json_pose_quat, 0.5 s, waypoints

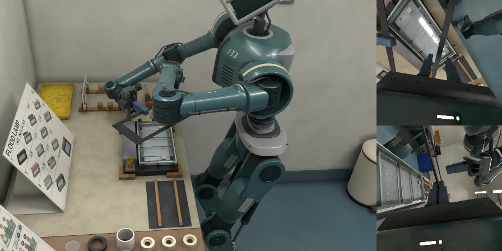R 399 -110 153, -64 77 -1, -1 1 100, 3. L 319 -5 192, 0 -1 -100, -63 77 -1, 32. Base. Camera 461 1297 1124, -14 -80 -59, -99 12 7
{"right": {"position": [0.399, -0.110, 0.153], "rotation": [0.238, 0.240, -0.668, -0.663], "gripper": 0.003}, "left": {"position": [0.319, -0.005, 0.192], "rotation": [0.001, 0.337, -0.941, 0.006], "gripper": 0.032}, "base": [0.000, 0.000, 0.000]}

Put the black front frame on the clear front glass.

{"right": {"position": [0.399, -0.110, 0.154], "rotation": [0.239, 0.240, -0.667, -0.664], "gripper": 0.000}, "left": {"position": [0.319, -0.006, 0.160], "rotation": [0.001, 0.337, -0.941, 0.007]}}
